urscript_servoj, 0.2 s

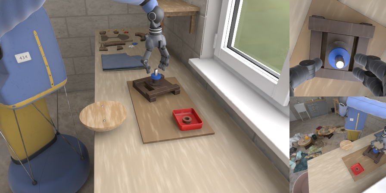R joints 123 -11 -109 82 -68 35 120, 685 324 906, 0 3 -100, 43 90 2, 61, tips 0 -42 177, 15 42 178, -15 41 178. Torso joints 457. Base. Camera 1194 -609 1362, -45 73 -51, 85 52 -1
servoj([2.1450, -0.1846, -1.8947, 1.4307, -1.1826, 0.6102, 2.0928])
rq_move(153)
set_thumb([0.000, -0.042, 0.177])
set_index([0.015, 0.042, 0.178])
set_middle([-0.015, 0.041, 0.178])
set_torso([0.457])
set_base([0.000, 0.000, 0.0000])

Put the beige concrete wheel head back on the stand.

servoj([2.1755, -0.0869, -1.8621, 1.5106, -1.1175, 0.6252, 2.1383])
rq_move(78)
set_thumb([0.000, -0.068, 0.177])
set_index([0.015, 0.068, 0.178])
set_middle([-0.015, 0.067, 0.178])
set_base([0.000, 0.000, 0.0003])
